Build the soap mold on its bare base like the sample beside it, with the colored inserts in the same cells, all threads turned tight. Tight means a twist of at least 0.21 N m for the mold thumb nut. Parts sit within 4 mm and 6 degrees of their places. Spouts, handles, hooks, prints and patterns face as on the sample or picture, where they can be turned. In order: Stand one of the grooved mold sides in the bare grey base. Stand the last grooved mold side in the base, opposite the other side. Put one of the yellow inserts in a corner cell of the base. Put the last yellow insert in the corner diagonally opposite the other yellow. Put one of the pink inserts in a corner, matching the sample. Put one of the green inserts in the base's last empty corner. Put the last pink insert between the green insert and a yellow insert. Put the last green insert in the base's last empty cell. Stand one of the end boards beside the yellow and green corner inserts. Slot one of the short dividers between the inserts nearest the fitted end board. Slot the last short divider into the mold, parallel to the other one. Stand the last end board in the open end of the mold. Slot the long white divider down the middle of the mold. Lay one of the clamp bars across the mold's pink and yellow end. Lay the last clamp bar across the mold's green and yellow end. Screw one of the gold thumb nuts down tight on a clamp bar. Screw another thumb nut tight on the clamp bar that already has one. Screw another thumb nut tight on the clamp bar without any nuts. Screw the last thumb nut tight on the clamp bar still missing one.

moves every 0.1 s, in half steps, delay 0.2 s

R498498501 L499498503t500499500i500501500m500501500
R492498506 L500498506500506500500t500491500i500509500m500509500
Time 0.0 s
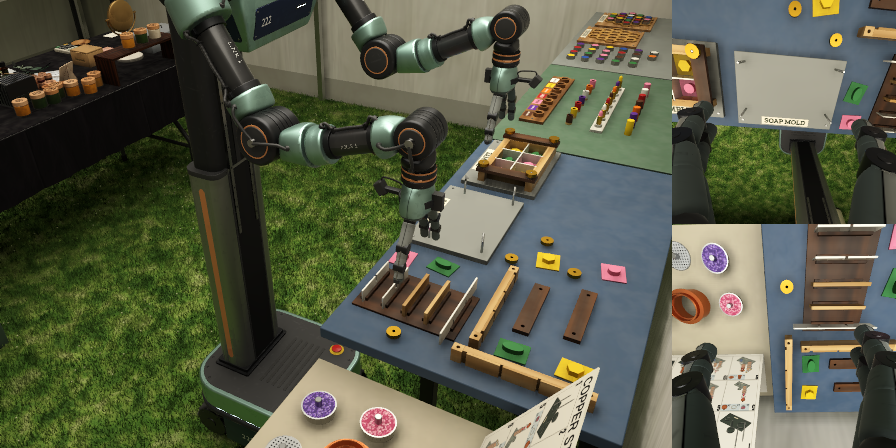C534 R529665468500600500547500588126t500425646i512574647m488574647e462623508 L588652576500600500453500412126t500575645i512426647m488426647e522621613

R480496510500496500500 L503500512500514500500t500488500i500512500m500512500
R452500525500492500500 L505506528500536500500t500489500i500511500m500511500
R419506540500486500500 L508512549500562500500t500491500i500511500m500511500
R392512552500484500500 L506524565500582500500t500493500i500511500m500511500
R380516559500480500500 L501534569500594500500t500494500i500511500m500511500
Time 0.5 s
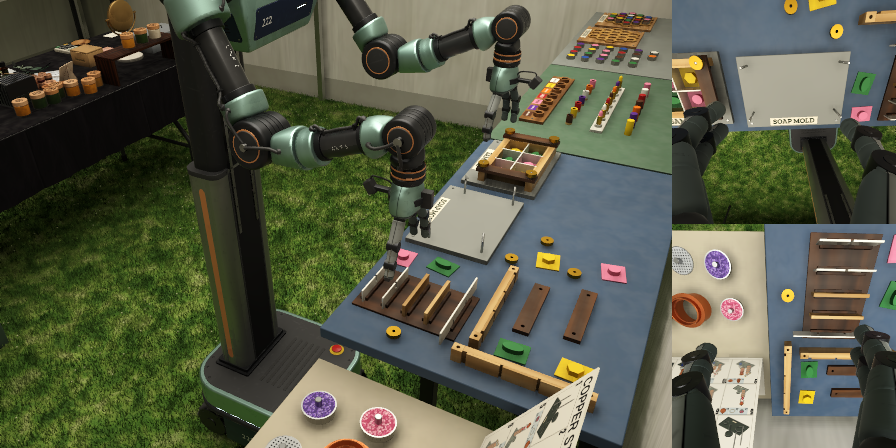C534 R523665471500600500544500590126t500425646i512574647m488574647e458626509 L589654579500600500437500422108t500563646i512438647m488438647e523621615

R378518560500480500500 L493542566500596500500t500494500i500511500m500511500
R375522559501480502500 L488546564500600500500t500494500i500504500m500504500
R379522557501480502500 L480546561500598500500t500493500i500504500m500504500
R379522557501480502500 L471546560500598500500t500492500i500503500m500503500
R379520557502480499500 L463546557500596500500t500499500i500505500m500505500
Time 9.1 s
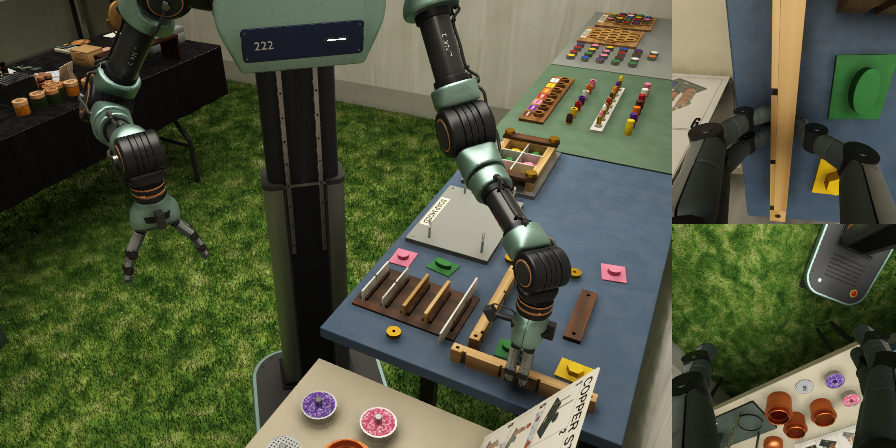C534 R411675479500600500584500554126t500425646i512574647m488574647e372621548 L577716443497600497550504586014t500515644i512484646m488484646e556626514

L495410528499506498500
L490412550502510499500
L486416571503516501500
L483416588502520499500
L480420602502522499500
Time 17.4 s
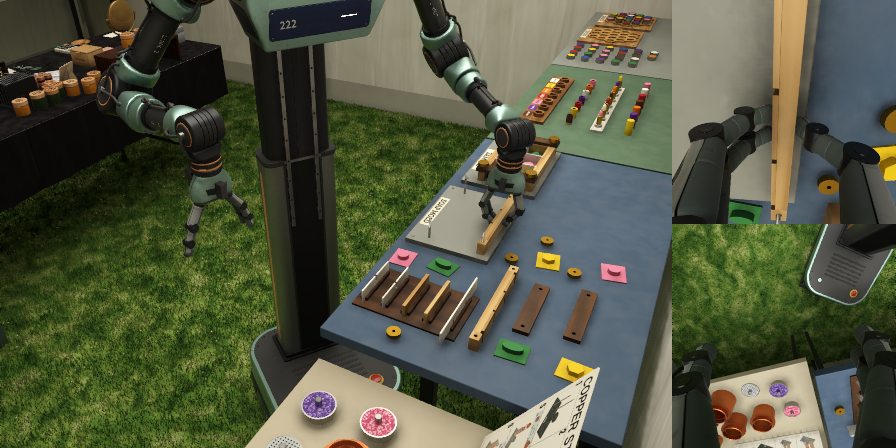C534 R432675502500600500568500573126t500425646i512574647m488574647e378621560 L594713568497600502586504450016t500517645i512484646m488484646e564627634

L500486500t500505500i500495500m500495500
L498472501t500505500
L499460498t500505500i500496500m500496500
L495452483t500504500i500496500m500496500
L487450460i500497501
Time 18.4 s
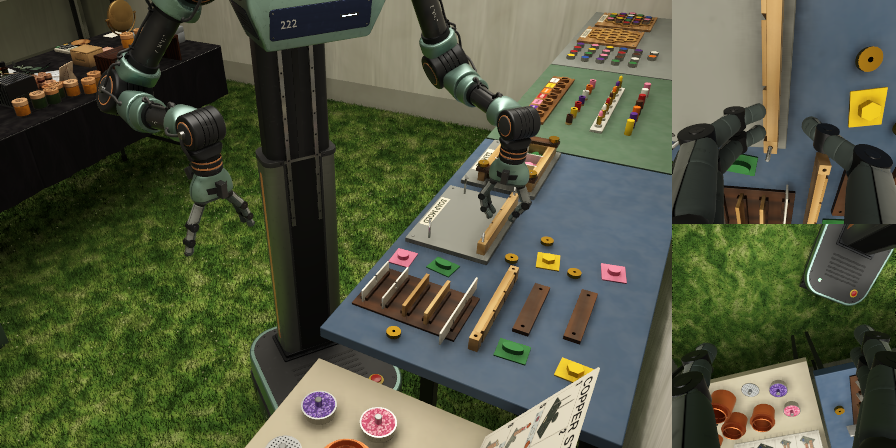C534 R432675502500600500568500573126t500425646i512574647m488574647e378621560 L589699546496600502586504450034t500526645i512475647m488475647e559634617

L466498367
L467500371
L465506371
L468518383
L472530397
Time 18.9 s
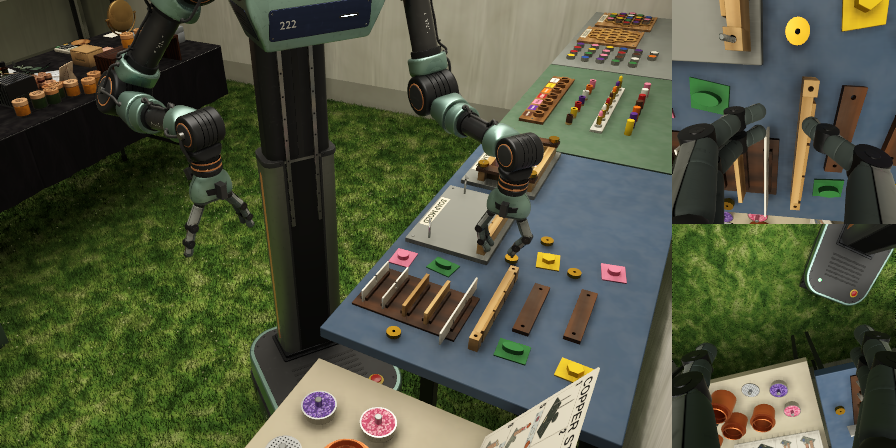C534 R432675502500600500568500573126t500425646i512574647m488574647e378621560 L581699511496600503586505450034t500526645i512475647m488475647e549634581

L480532426
L488526451
L495516478
L498506494
hold
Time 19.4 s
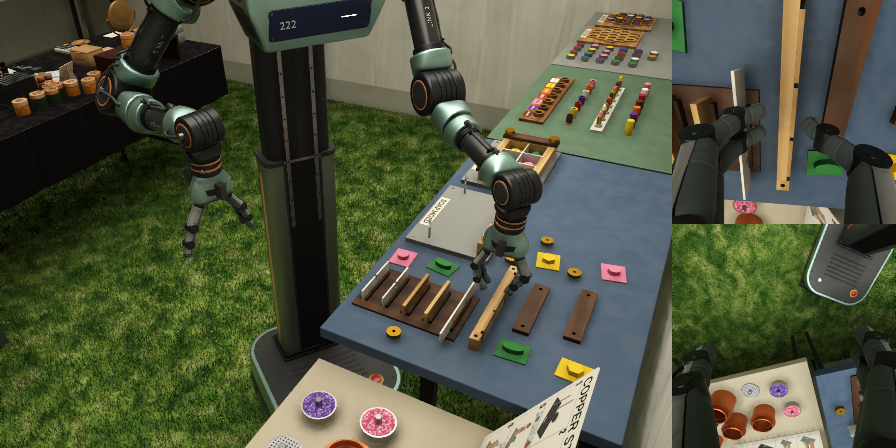C534 R432675502500600500568499573126t500425646i512574647m488574647e377621560 L576706492496600503586505449034t500526645i512475647m488475647e550625562

hold
L501502502i500501500m500501500
L501518502t500499500i500503499m500503499
L503534501t500494498i500506498m500506498
L503540501t500493501i500508500m500508500
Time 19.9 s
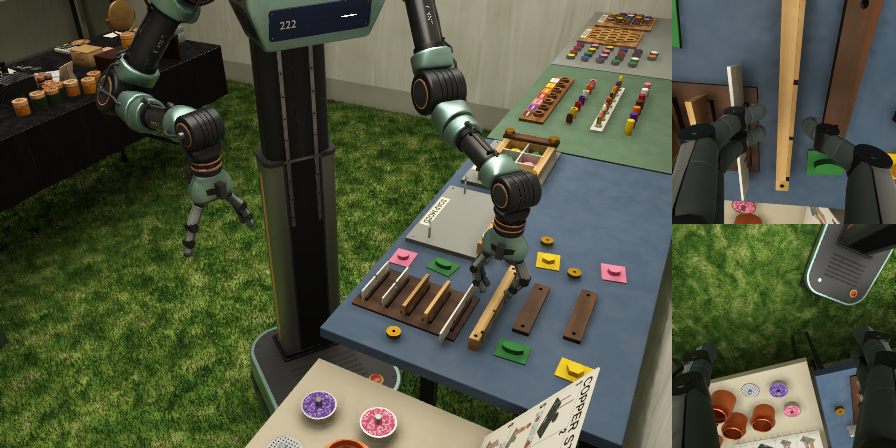C534 R432675502500600500568500573126t500425646i512574647m488574647e377621560 L576708493496600503586504450033t500526645i512476647m488476647e550624561

L501538502t500490501i500510501m500510501
L500528504t500497500i500501500m500501500
L499516503t500487495i500511496m500511496
Lt500477488i500518492m500518492
L499500503t500472485i500523490m500523490
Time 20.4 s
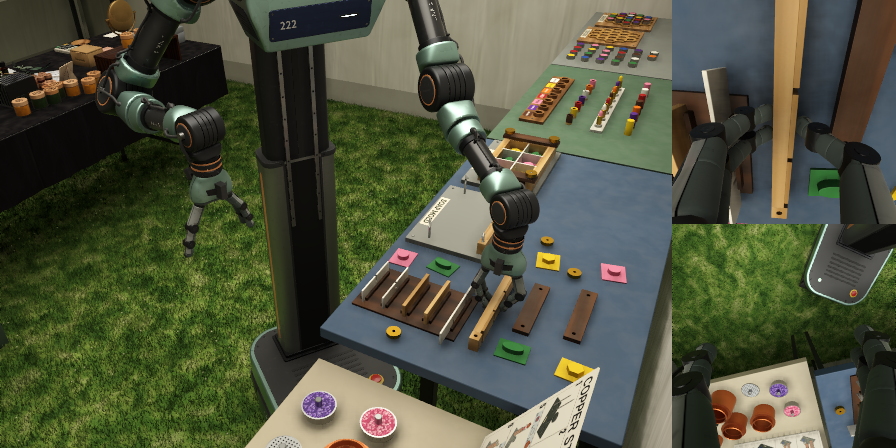C534 R432675502500600500568500573126t500425646i512574647m488574647e377621560 L576716492496600503586504450018t500518645i512483647m488483647e552621557

hold
hold
L501488502
L502476504
L499456509
L497440519
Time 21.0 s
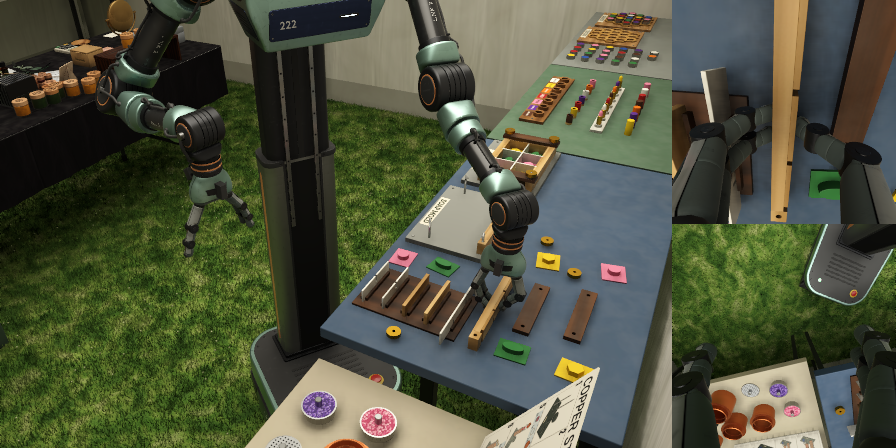C534 R432675502500600500568500573126t500425646i512574647m488574647e377621560 L576716492496600503586504450014t500516644i512485645m488485645e553620557

L497430529
L496434552
L493444572
L490454591
L488472611
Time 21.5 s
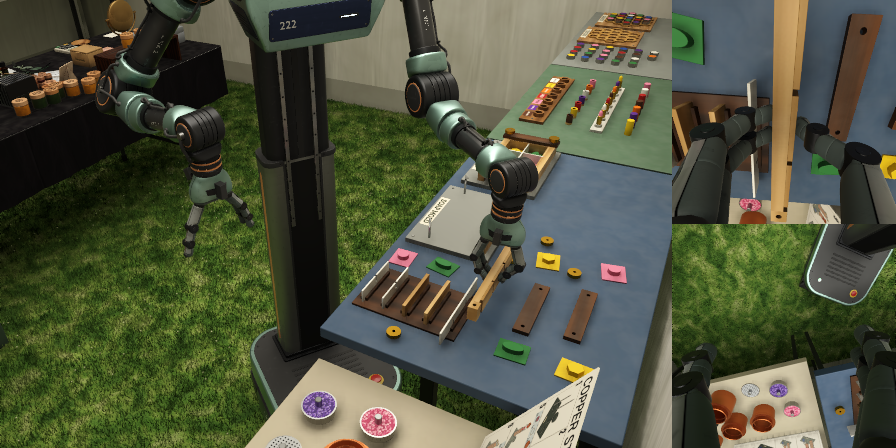C534 R432675502500600500568499573126t500425646i512574647m488574647e377621560 L575700503496600502586504450014t500516644i512485645m488485645e545632574

L489488628
L487496635
L487498634
L486498632
L486498632
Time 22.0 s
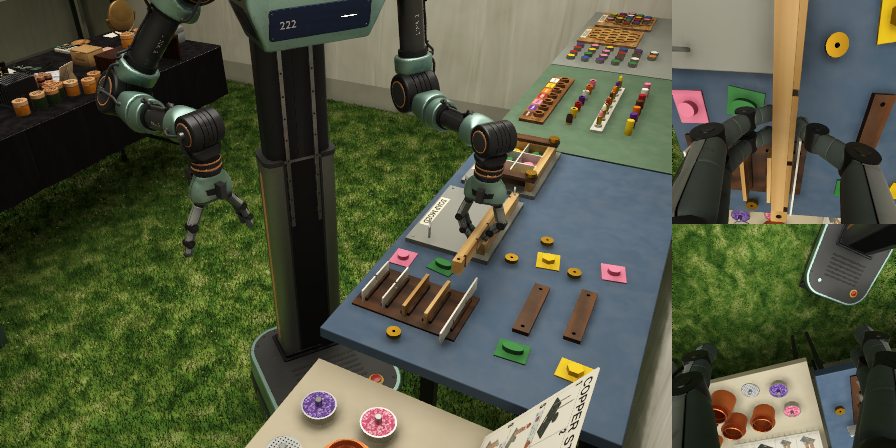C534 R432675502500600500568499573126t500425646i512574647m488574647e377621560 L571696531497600502586504450014t500516644i512485645m488485645e541638599

L485500634
L484500633
L485498634
L488498620
L490502600
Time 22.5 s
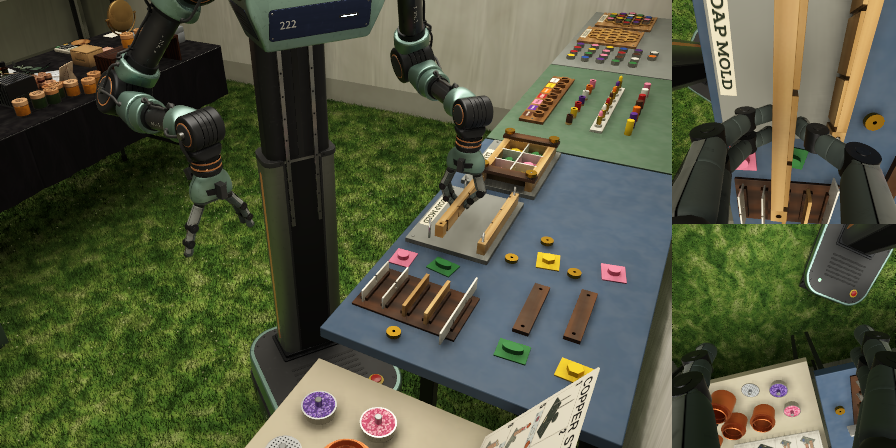C534 R432675502500600500568499573126t500425646i512574647m488574647e378621560 L567696566497600502586504450014t500516644i512485645m488485645e543632636

L492504573
L496506536
L498506512
hold
hold
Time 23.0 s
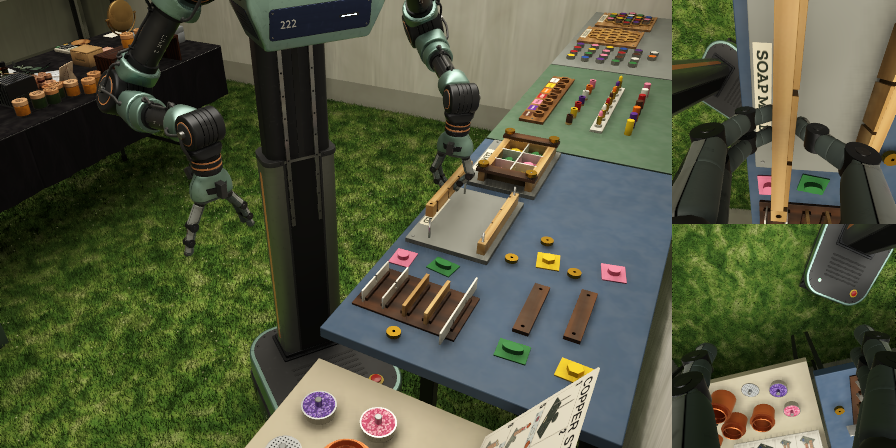C534 R432675503500600500568500573126t500425646i512574647m488574647e378621560 L565697585497600502586504450014t500516644i512485645m488485645e551616658

hold
L501498502
hold
hold
L498502501
L498508501
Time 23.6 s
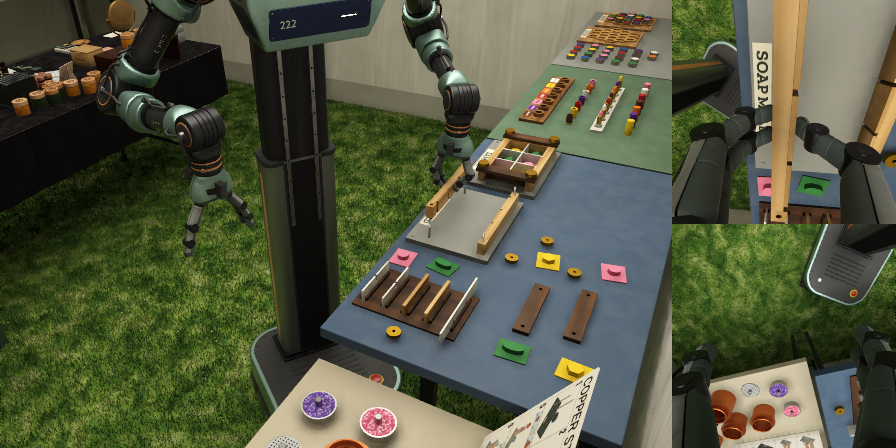C534 R432675502500600500568500573126t500425646i512574647m488574647e378621560 L565697586496600502586504450014t500516644i512485645m488485645e551616658

L498512501
L500514500
hold
hold
L500500500
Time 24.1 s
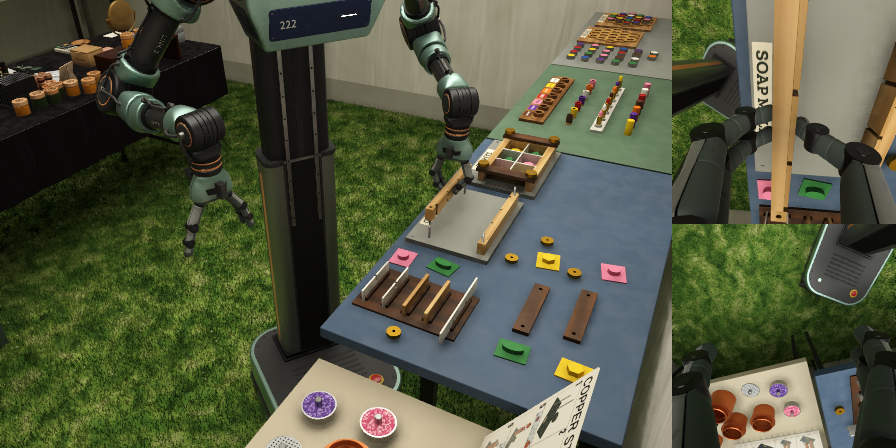C534 R432675502500600500568500573126t500425646i512574647m488574647e378621560 L564700586496600502586504450014t500516644i512485645m488485645e549617658

hold
hold
L500506500502500499500
L500516500
L500524500503500501500
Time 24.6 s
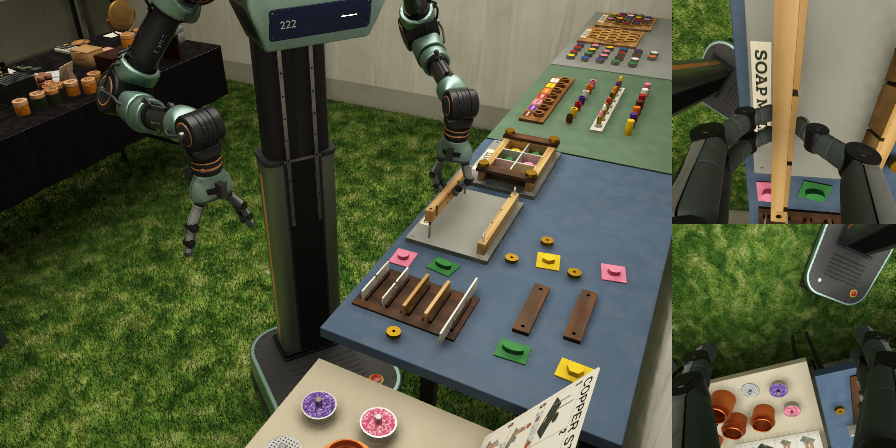C534 R432675502500600500568500573126t500425646i512574647m488574647e378621560 L564700585496600502586504450014t500516644i512485645m488485645e548617657

L500528500
L500528500
L499528503
L499528503
L500526500
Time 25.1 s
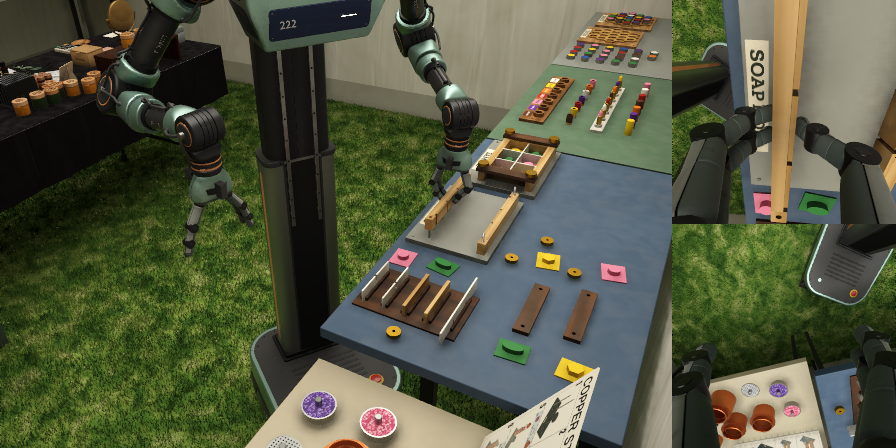C534 R432675502500600500568500573126t500425646i512574647m488574647e378621560 L564708585496600504586505450014t500516644i512485645m488485645e544621654

L500522500
L501516502
L501508502
hold
Lt500474487m500522490
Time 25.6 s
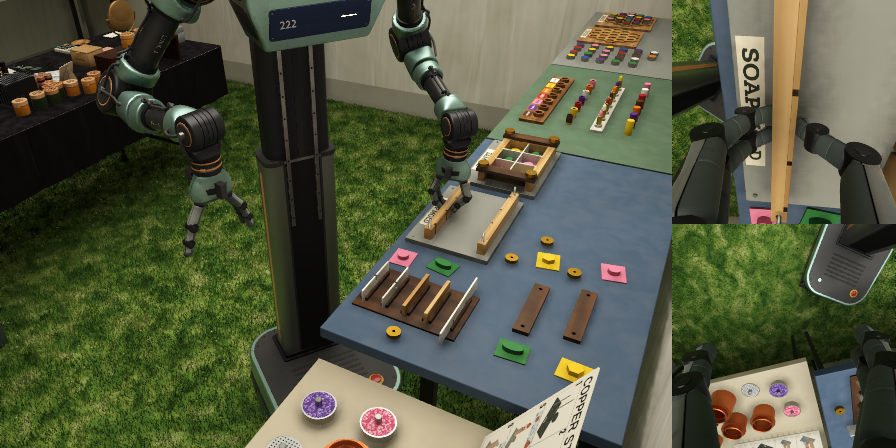C534 R432675502500600500568500573126t500425646i512574647m488574647e378621560 L564714585496600504586505450014t500516644i512485645m488485645e542623651

hold
Lt500480491i500517493m500517493
Lt500493497i500506498m500506498
L500498500t500501500i500499500m500499500
Lt500502500i500498500m500498500
L500496500t500503500i500497500m500497500
L500486500t500503500i500496500m500496500
L500474500t500503500
L505460496500496500500t500505500i500494500m500494500
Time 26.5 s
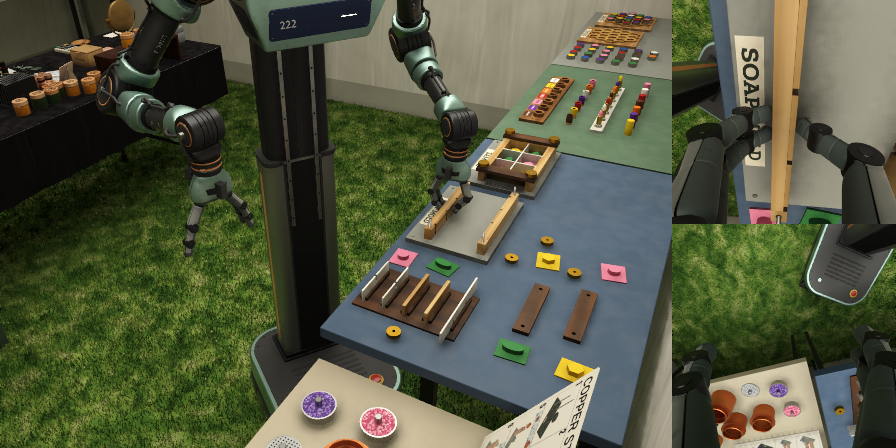C534 R432675502500600500568500573126t500425646i512574647m488574647e378621560 L564713585496600504586505450020t500519644i512482646m488482646e542623651

L514452487500486500500t500505501i500494501m500494501
L541466463500462500500t500505501
L567486437500436500500
L586498416500418500500
L596500408499408498500i500499500m500499500
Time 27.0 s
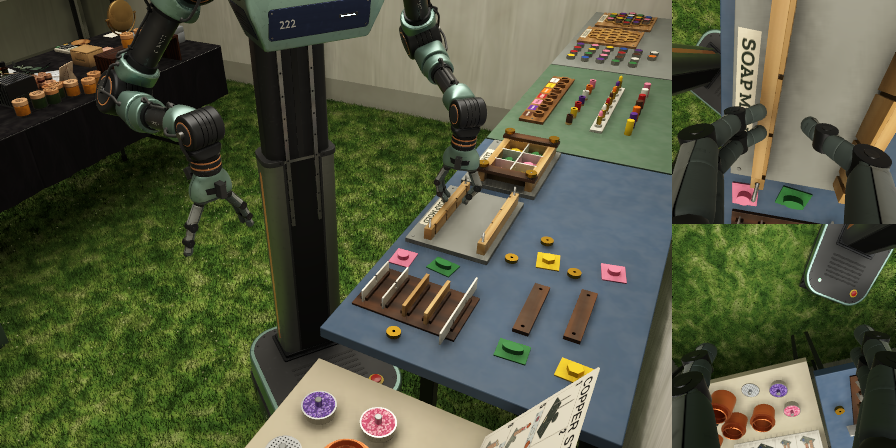C534 R432675503500600500568500573126t500425646i512574647m488574647e378621560 L570704580496600503594505467033t500526645i512475647m488475647e550621652

L599498404499404498500
L597498405499402498500
L596498408499404498500
L596502408498404496500
L591516412498410496500
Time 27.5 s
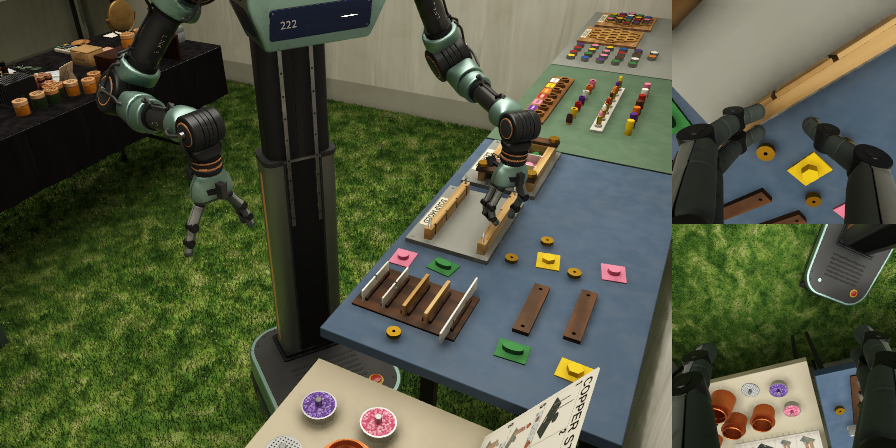C534 R432675502500600500568500573126t500425646i512574647m488574647e378621560 L596704556496600499587504549035t500527645i512474647m488474647e565628630

L583528418499418498500
L557528444499442498500
L532520467499464498500
L511512491
L503502501499496498500
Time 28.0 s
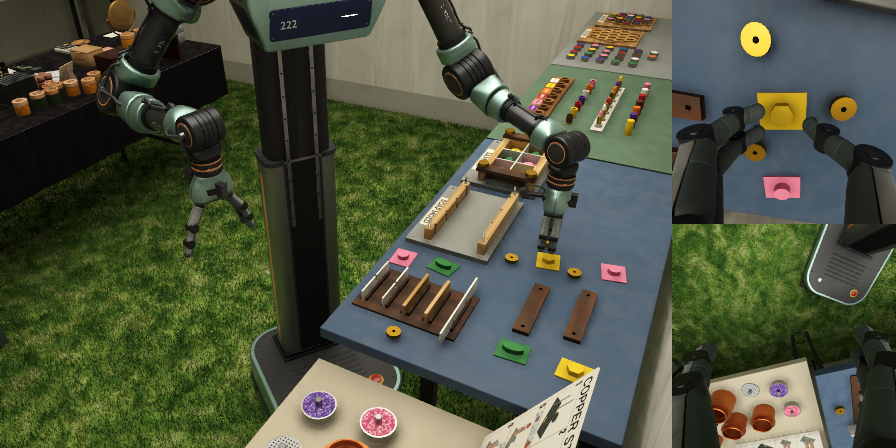C534 R432675502500600500568500573126t500425646i512574647m488574647e378621560 L616710536498600497537504593035t500527645i512474647m488474647e572629602

hold
hold
L500512500
L500526500
L499532503
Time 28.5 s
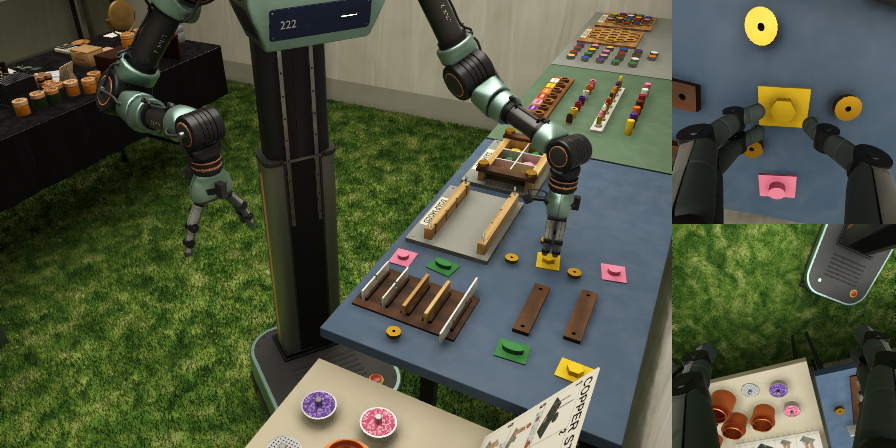C534 R432675502500600500568500573126t500425646i512574647m488574647e378621560 L617711536499600497533504594035t500527645i512474647m488474647e573629599

L497528503t500496500i500505500m500504500
L497518503t500492500i500508500m500508500
L499510503t500493498i500506498m500506498
L501504502t500498500i500503500m500503500
Lt500498499i500503499m500503499
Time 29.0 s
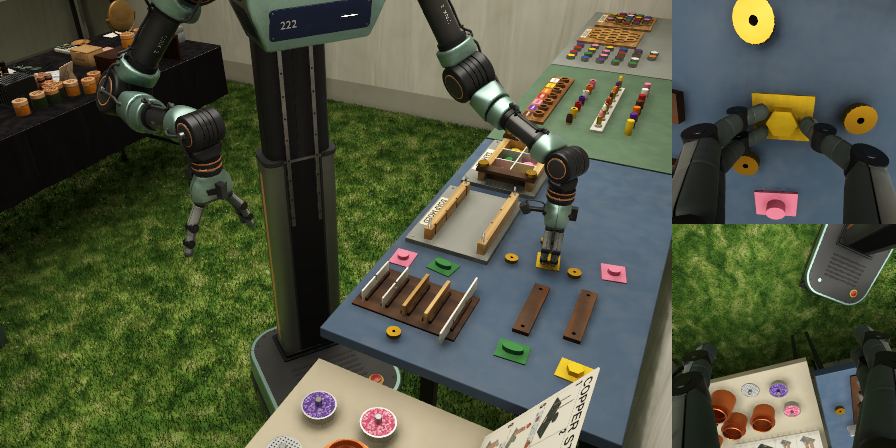C534 R432675502500600500568500573126t500425646i512574647m488574647e378621560 L617718536499600497533503594025t500521645i512480647m488479647e572629595

Lt500486496i500512497m500512497
Lt500475489i500520492m500520492
Lt500471485i500524490m500523490
L499488503
L497474508t500472486m500523491
L486450528500502500500
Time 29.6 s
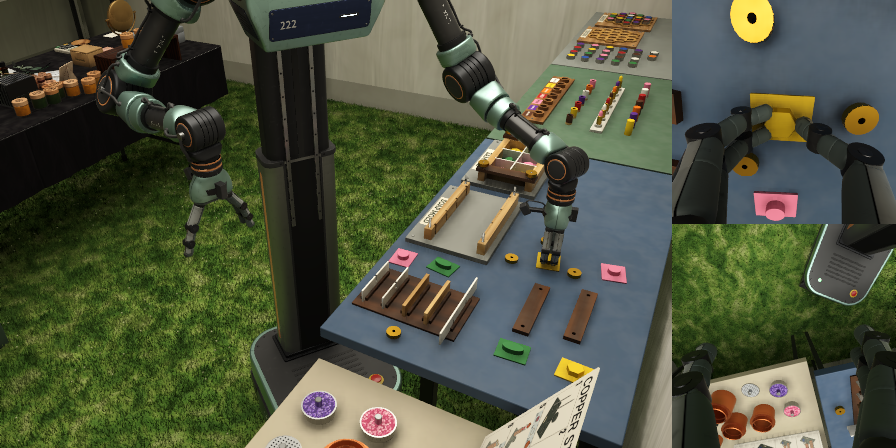C534 R432675502500600500568500573126t500425646i512574647m488574647e378621560 L617718536499600497533503594020t500519644i512482646m488481646e572629595

L472432551500504500500m500523490
L457436579500506500500
L445456601500510500500
L437478613501510502500
L435492614501510502500
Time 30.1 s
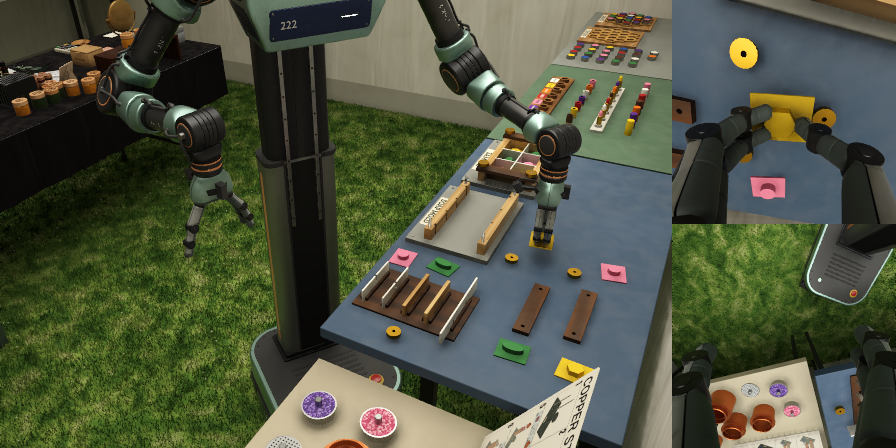C534 R432675502500600500568500573126t500425646i512574647m488574647e377621560 L612706545499600497535503593020t500518644i512482646m488481646e572629613

L437498613501510502500
L437500613500512500500
L437500613500510500500
L437500613501510502500
L446502594501508502500
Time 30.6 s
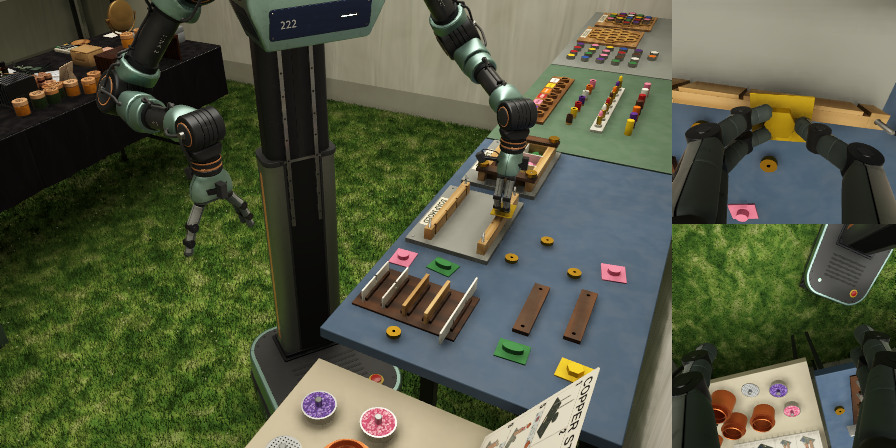C534 R432675502500600500568500573126t500425646i512574647m488574647e378621560 L595703574499600497544503590020t500518644i512482646m488481646e572617646

L457506574501506502500
L474506546500504500500
L489504520500502500500
hold
L500500500
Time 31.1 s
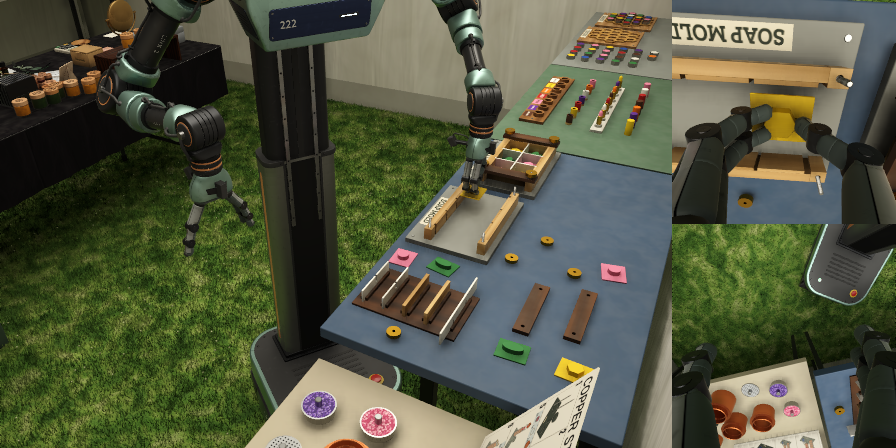C534 R432675503500600500568500573126t500425646i512574647m488574647e378621560 L582704596499600497550503586020t500518644i512482646m488481646e573601662

hold
hold
L500504500
L500512500
L501520502
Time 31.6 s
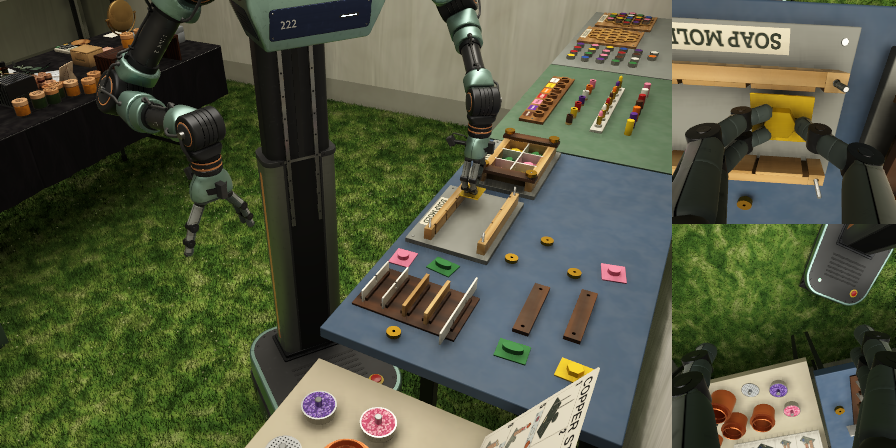C534 R432675502500600500568500573126t500425646i512574647m488574647e378621560 L582705597498600497550503586020t500518644i512482646m488481646e572600662

L498524501
L498526501
L500526500
L500522500
L500516500
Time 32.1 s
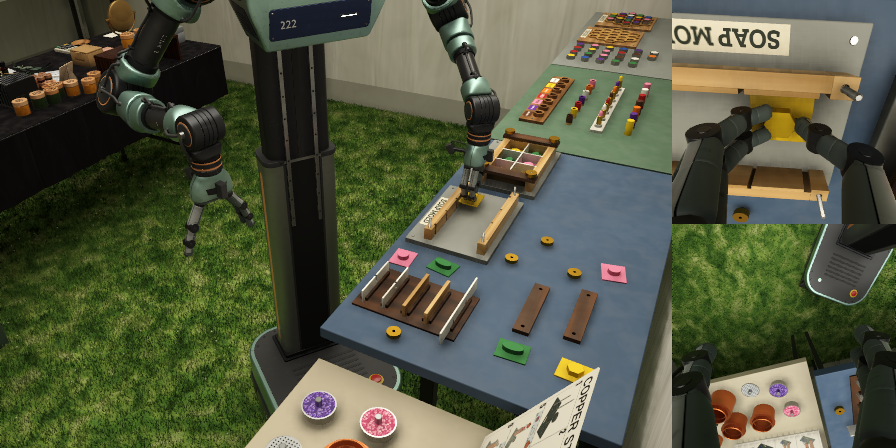C534 R432675502500600500568500573126t500425646i512574647m488574647e378621560 L582711597498600497550503586020t500518644i512482646m488481646e567606661

L498512501
L500508500
L500502500
L500500500
hold
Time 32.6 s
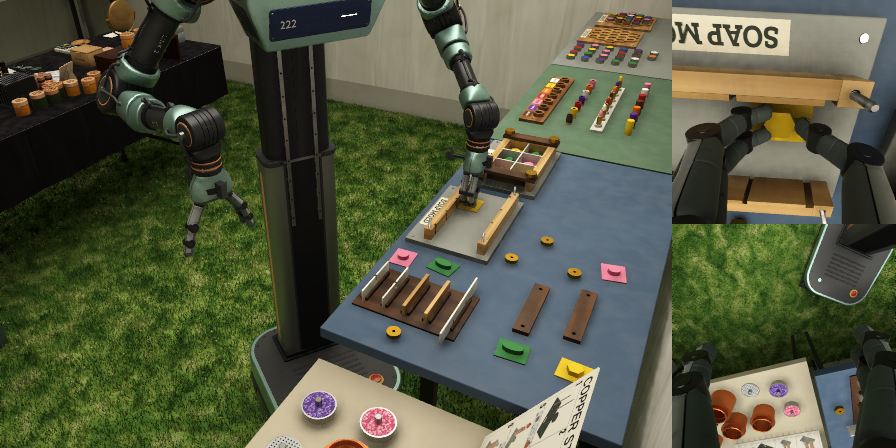C534 R432675502500600500568500573126t500425646i512574647m488574647e378621560 L582715597498600497550503586020t500518644i512482646m488481646e563610660

L500500500500498500500
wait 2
Lt500479491i500518493m500518493
L500498500t500493497i500506498m500506498
Lt500501500i500499500m500499500
L500496500t500502500i500498500m500498500
L500486500t500503500i500497500m500497500
L500474500t500502500
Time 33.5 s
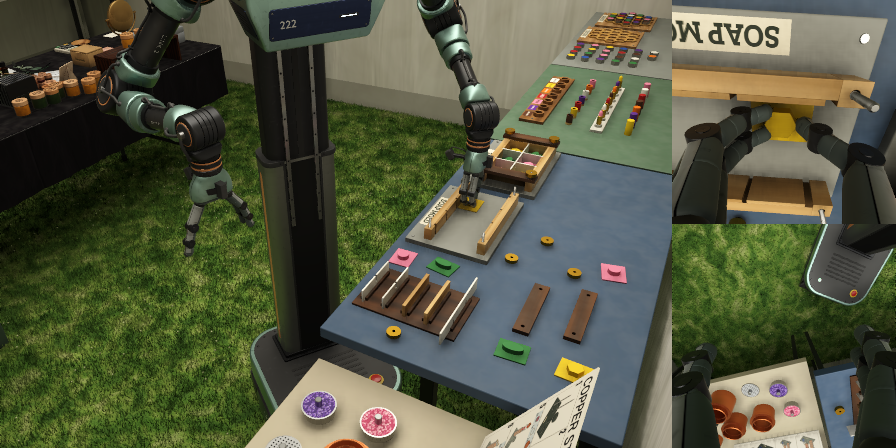C534 R432675502500600500568500573126t500425646i512574647m488574647e378621560 L582715597498600497550503587022t500520644i512481646m488480646e563610660

L501446502i500498500
L501420502i500498500m500499500
L500418500t500502500i500498500m500498500
L500430500t500502501
L498444501t500502501
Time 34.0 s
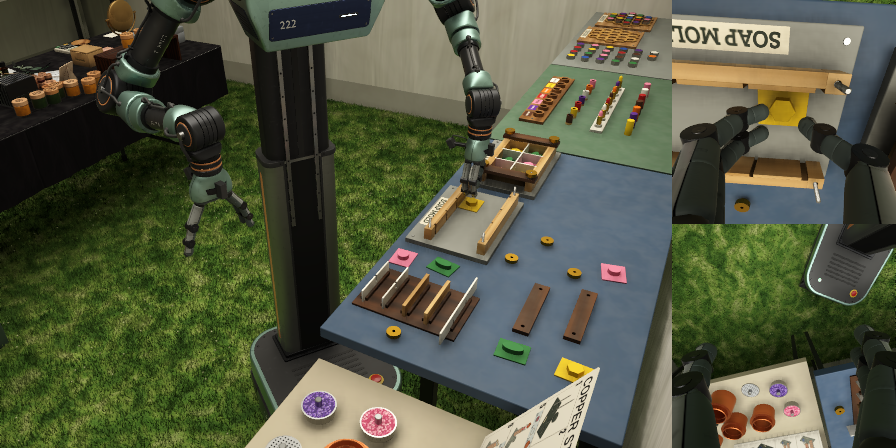C534 R432675502500600500568500573126t500425646i512574647m488574647e378621560 L582704597499600497550503587028t500522644i512478646m488478646e574599662

L497464499t500502501i500499500
L497482499
hold
hold
hold
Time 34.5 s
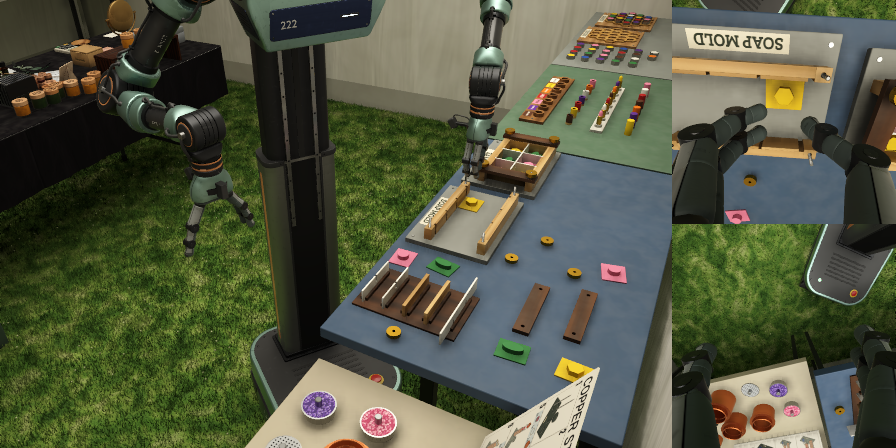C534 R432675502500600500568500573126t500425646i512574647m488574647e378621560 L582691597498600497550503587032t500525645i512476646m488476646e595578655

hold
B502501497
B508503487
B519506471
B530509454
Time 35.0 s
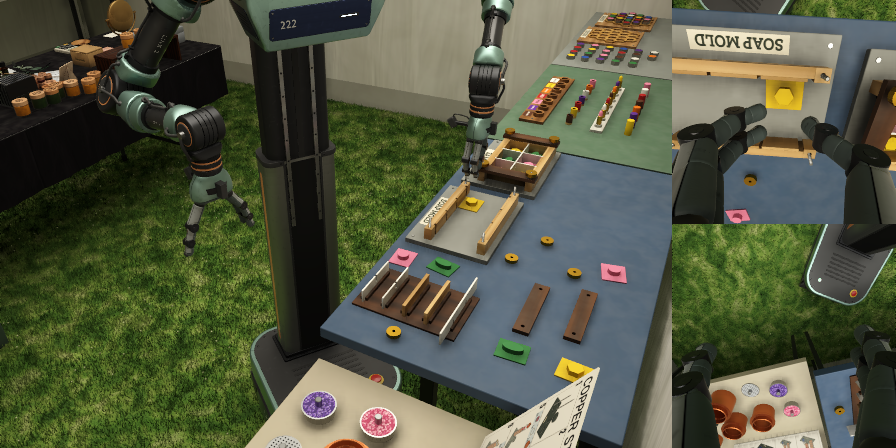C534 R432675503500600500568500573126t500425646i512574647m488574647e378621560 L582691596498600497550503587033t500525645i512476646m488476646e596578654

B539512441
B543513434
B545513431
B542512435
B537511443
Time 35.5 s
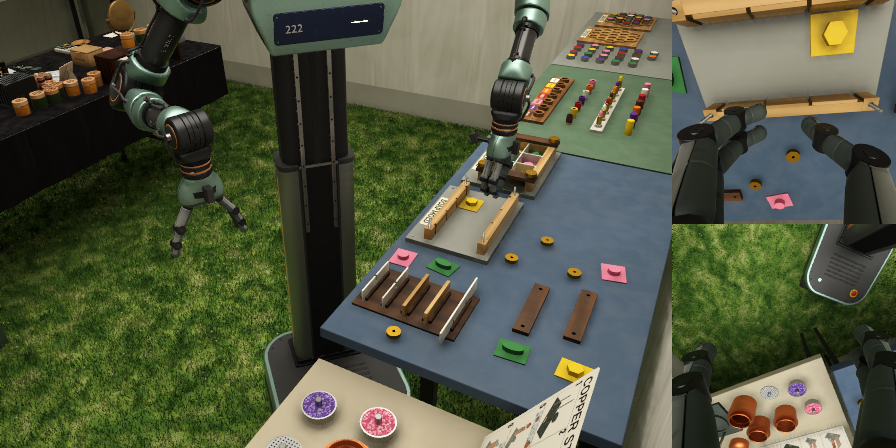C534 R427675498500600500580500560126t500425646i512574647m488574647e384621564 L591691565498600497564503577033t500525645i512476646m488476646e614579620

B528509455
B518506471
B507502487
hold
hold
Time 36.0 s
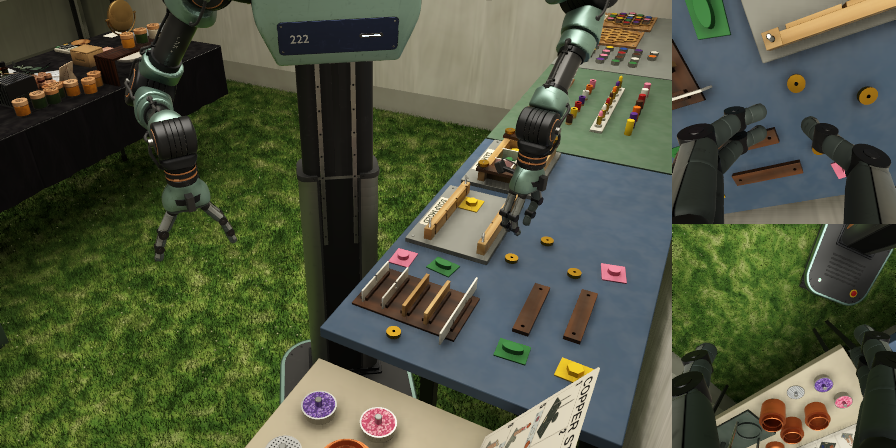C534 R422675494500600501590499544126t500425646i512574647m488574647e390620568 L595692529497600498577503563033t500525645i512476646m488476646e628578579

hold
hold
hold
hold
hold
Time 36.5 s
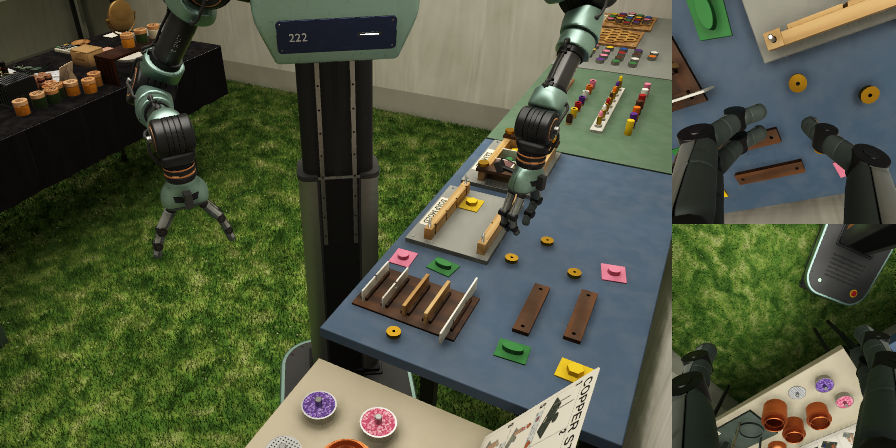C534 R421675495500600500590500544126t500425646i512574647m488574647e391621568 L595691530498600498577503563033t500525645i512476646m488476646e628578578

hold
hold
L501498491500492500500t500502500i500498500m500498500
L504498472500482500500
L507500439500460500500
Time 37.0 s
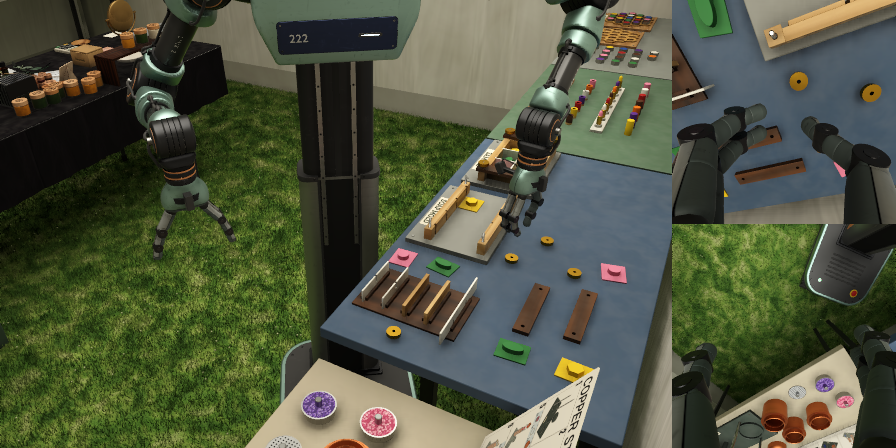C534 R421675495500600500590500544126t500425646i512574647m488574647e391621568 L595691529497600498577503563033t500525645i512476646m488476646e628579579

L509500407500438500500
L510500385500424500500
L510504379499418498500
L511514376499416498500
L511526376497416499500
